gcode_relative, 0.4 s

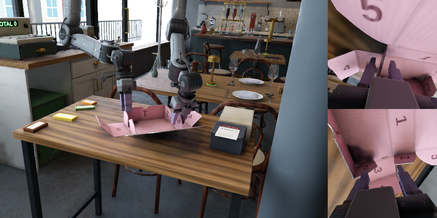R 407 -41 911, 28 6 -96, 94 18 29, 66. L 446 172 868, -41 -9 -91, 21 -98 0, 32. Camera 1486 -93 1305, -92 18 -34, 17 98 5

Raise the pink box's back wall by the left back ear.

T1 G91 G1 X0.0 Y0.0 Z0.0 A0.0 B0.0 C0.0 S66.2
T2 G91 G1 X7.5 Y0.9 Z0.8 A0.0 B0.6 C-0.2 S32.0
